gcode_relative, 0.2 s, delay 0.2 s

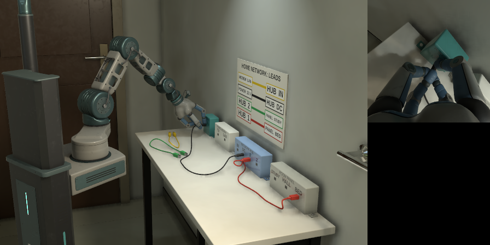R 688 -20 47, 53 -33 -79, -52 -85 0, 0, tips 0 -6 153, 31 0 158, 0 11 157, 12 0 139. Base. Camera -944 -1347 666, 72 63 -28, 66 -75 0

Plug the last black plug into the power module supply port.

G91 G1 X1.4 Y-1.6 Z0.1 A0.0 B0.0 C0.0 S0.6
M100 (middle) 0.0 -2.3 -2.0
M100 (ring) 7.9 0.0 -4.7
